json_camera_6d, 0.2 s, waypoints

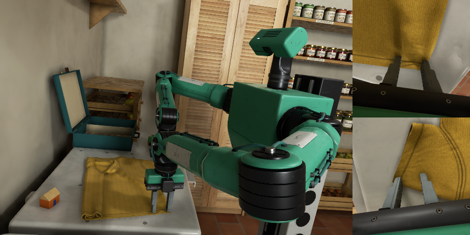R -57 196 1113, -12 96 24, -95 -4 -30, 32. L -47 276 793, -12 96 24, 95 4 30, 35. Base. Camera 473, 11 -97 -24
{"right": {"position": [-0.057, 0.196, 1.113], "rotation": [0.281, 0.264, -0.923, -0.952, -0.041, -0.302], "gripper": 0.032}, "left": {"position": [-0.047, 0.276, 0.793], "rotation": [-0.279, -0.260, 0.924, 0.953, 0.041, 0.299], "gripper": 0.035}, "base": [0.000, 0.000, 0.000]}

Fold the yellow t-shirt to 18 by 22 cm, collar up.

{"right": {"position": [-0.058, 0.199, 1.113], "rotation": [0.281, 0.264, -0.923, -0.952, -0.041, -0.302], "gripper": 0.032}, "left": {"position": [-0.047, 0.279, 0.794], "rotation": [-0.279, -0.260, 0.924, 0.953, 0.043, 0.300], "gripper": 0.035}, "base": [0.000, 0.000, 0.000]}
